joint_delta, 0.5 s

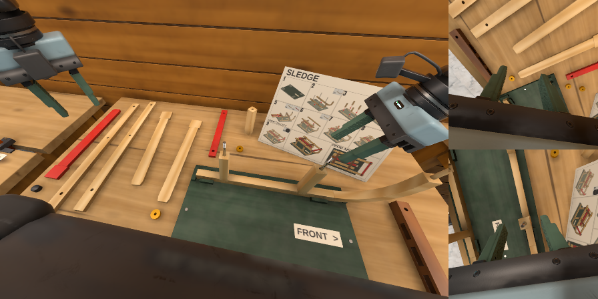R joints 143 59 -101 116 -62 74 145, 449 -204 260, 1 40 -92, 100 -2 1, 55. L joints 156 71 -103 111 -71 106 92, 420 383 310, 0 0 -100, 77 -64 0, 52. Torso joints 379. Base. Head 10 52. Camera 198 13 514, 60 11 -79, 18 -98 0

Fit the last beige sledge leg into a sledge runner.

R502374509299504524543500 B500500500
